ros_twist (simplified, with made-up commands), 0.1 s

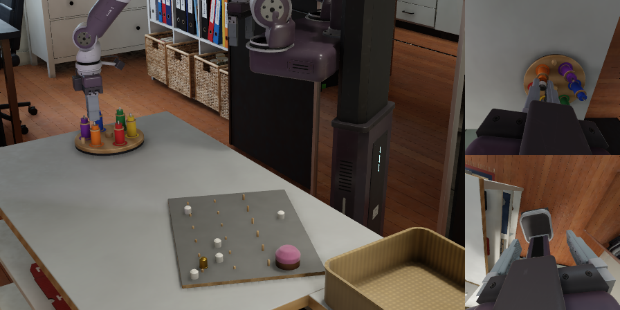R 328 -123 217, 0 0 -100, 0 -100 0, 94. L 478 451 111, 0 0 -100, 78 -62 0, 15. Base. Camera -808 1871 789, 47 -79 -39, -86 -50 -1

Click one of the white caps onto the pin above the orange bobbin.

right_twist: {linear: {x: 0.000, y: 0.000, z: 0.000}, angular: {x: 0.00, y: 0.00, z: 0.00}}
right_gripper: {position: 0.094}
left_twist: {linear: {x: -0.001, y: 0.002, z: -0.018}, angular: {x: 0.00, y: 0.00, z: 0.00}}
left_gripper: {position: 0.000}
cmd_vel: {linear: {x: 0.000, y: 0.000}, angular: {z: 0.00}}
